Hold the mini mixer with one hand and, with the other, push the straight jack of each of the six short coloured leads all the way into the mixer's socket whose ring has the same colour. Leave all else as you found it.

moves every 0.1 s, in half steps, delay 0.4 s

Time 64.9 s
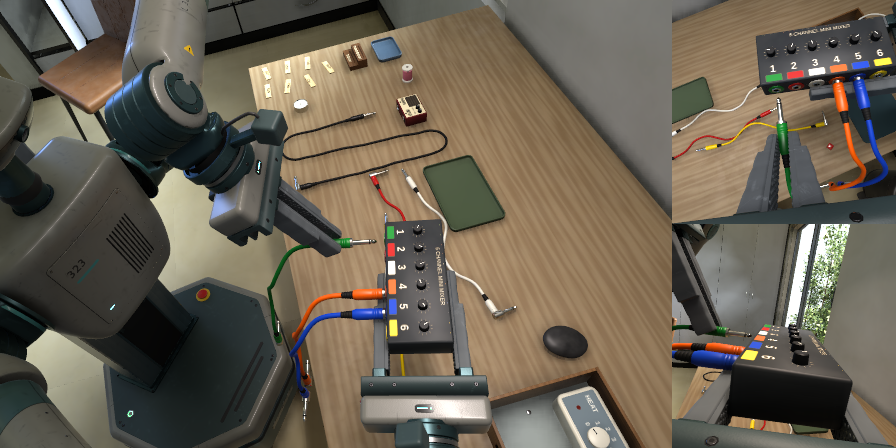C554 R509630321505499600600497495070e423650250 L484626333548588499496501400012e439566418

L518496502
L512496503
hold
L500498502
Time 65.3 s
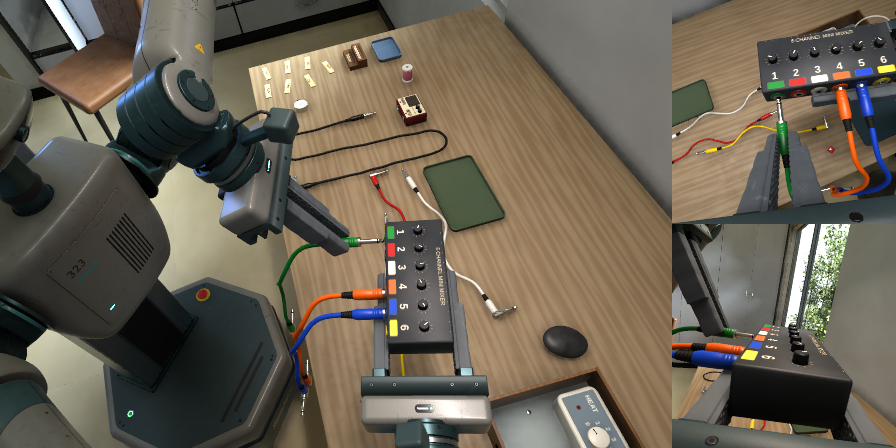C554 R509630321505499600600497495070e423650250 L487626333548588498495501400012e441567419

L498498502500500498500
hold
hold
hold
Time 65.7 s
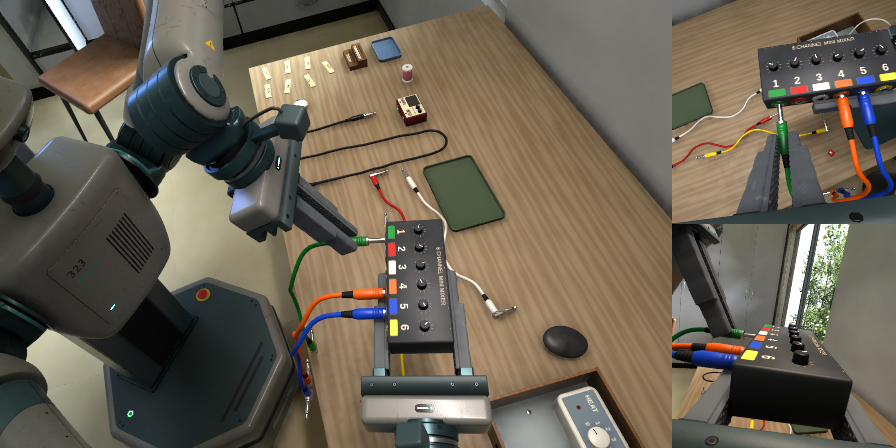C554 R509630321505499600600498495070e422650250 L489626333548588498495500400012e442568419

L505498503
L514498503500502500500
L522498503
L526498503500504498500
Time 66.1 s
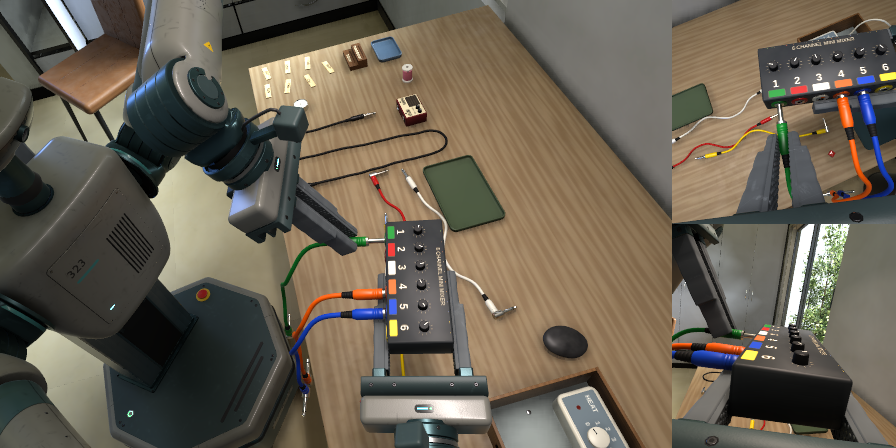C554 R509630321505499600600497495070e422650250 L489626333549587498495501400012e442568419

L526498503
L526496503501504496500
L528496504e509508496
L530496502e508506493
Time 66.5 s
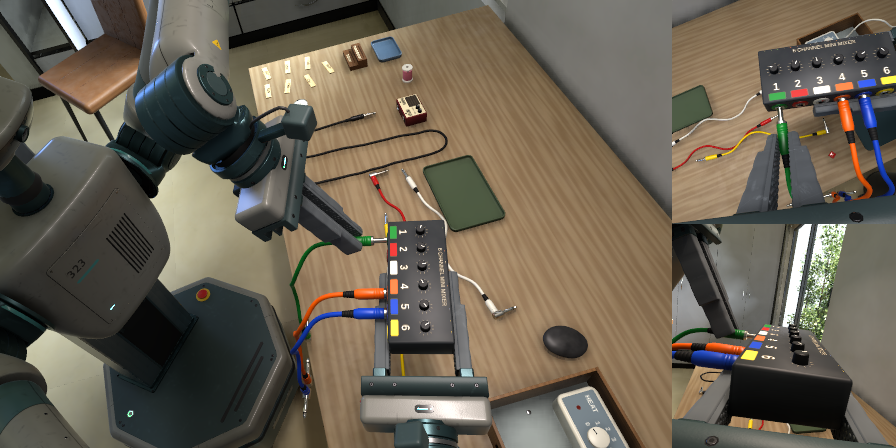C554 R510630321507499600600498493070e422650250 L492626333548588498493501400012e444569419

L530496502499500496500
L526496502
L520498502
hold
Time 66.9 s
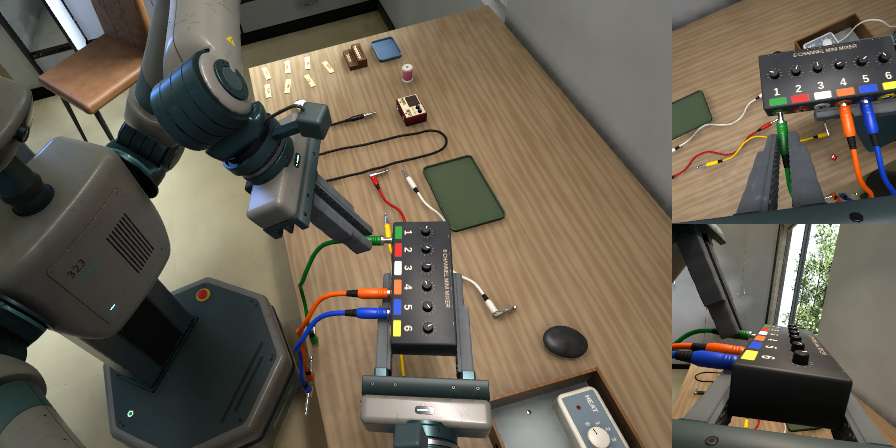C554 R511630321509499600600498491070e421650249 L495626333548588497491501400012e445570419

hold
L513498505
hold
hold
